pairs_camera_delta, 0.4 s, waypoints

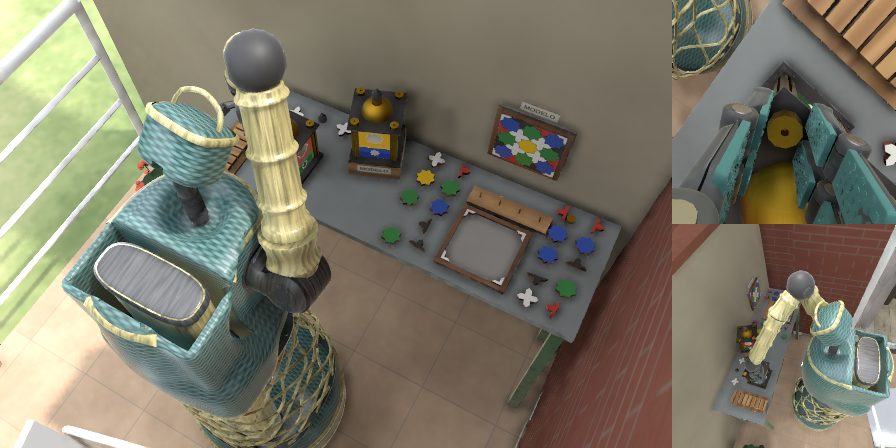R -226 -260 1890, 7 50 87, 12 -87 49, 28. Base. Camera 1678, -6 -49 -87

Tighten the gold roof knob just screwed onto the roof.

position x=-1 y=-5 z=-8 rotation rx=-1.2 ry=-9.7 rz=-16.9 grip=+1 | base forward=+0 left=+0 turn_left=+0.0
